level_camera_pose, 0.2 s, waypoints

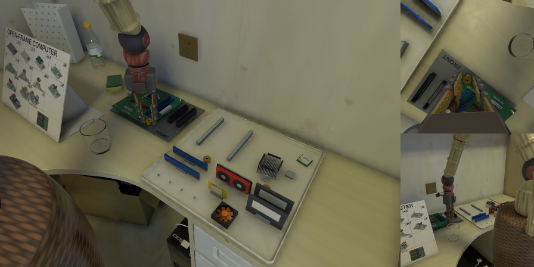R -186 546 675, 0 100 -1, -100 0 -8, 29. Base. Camera 1379, 0 68 73, 100 0 0
R454636419500600499400500492029 B500500500

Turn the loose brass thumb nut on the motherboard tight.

R454636419499600499417499444029 B501499500
